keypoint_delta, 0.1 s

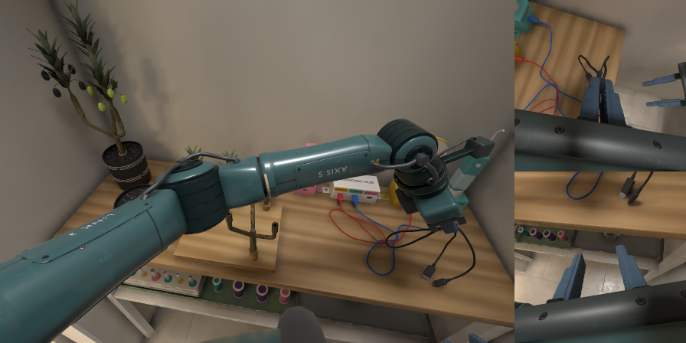R 360 518 121, -14 67 73, 98 0 19, 42. L 338 370 271, 64 77 -7, -11 0 -99, 5. Base. Head 8 42. Camera 579, 0 67 74, 100 0 0

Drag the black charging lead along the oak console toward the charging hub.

R500500500 L473518508480514505480515496 B500500500
